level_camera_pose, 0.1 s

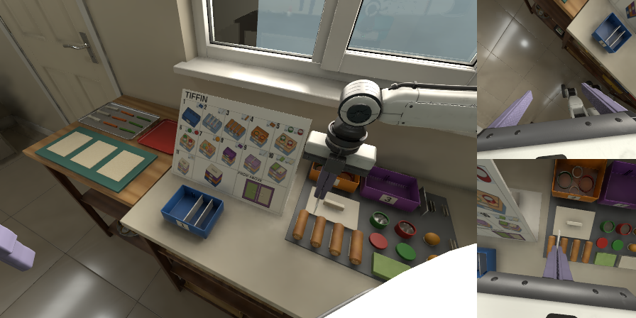R 210 441 333, 2 100 3, 90 -1 -44, 2. L -348 290 83, 0 100 0, 91 0 41, 128. Base. Head -24 44. Camera 585, 0 70 72, 100 0 0
R552610333502600503590499456002 L413572271500600500591500541128 B500500500 E500500

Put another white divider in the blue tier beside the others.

R539610333501600503590500456000 L413573271500600500591500541128 E501500
